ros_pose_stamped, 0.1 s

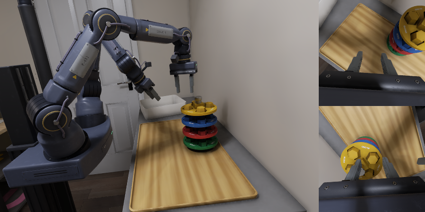R 546 11 1107, 0 0 -100, -90 43 0, 51. L 411 125 1061, 50 29 -82, 50 -86 0, 44. Base. Camera 406 -795 1289, 2 96 -29, 99 -6 -10
right_pose: {position: {x: 0.5464, y: 0.0108, z: 1.1070}, orientation: {x: -0.533, y: 0.846, z: -0.002, w: 0.001}}
right_gripper: {position: 0.0505}
left_pose: {position: {x: 0.4111, y: 0.1253, z: 1.0613}, orientation: {x: -0.921, y: -0.247, z: -0.291, w: 0.080}}
left_gripper: {position: 0.0444}
base: {forward: 0.0000, left: 0.0000, turn_left: 0.000}

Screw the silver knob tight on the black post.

right_pose: {position: {x: 0.5060, y: -0.0066, z: 1.1183}, orientation: {x: -0.533, y: 0.846, z: 0.002, w: -0.002}}
left_pose: {position: {x: 0.4112, y: 0.1254, z: 1.0613}, orientation: {x: -0.921, y: -0.247, z: -0.291, w: 0.080}}
base: {forward: 0.0001, left: 0.0000, turn_left: 0.000}
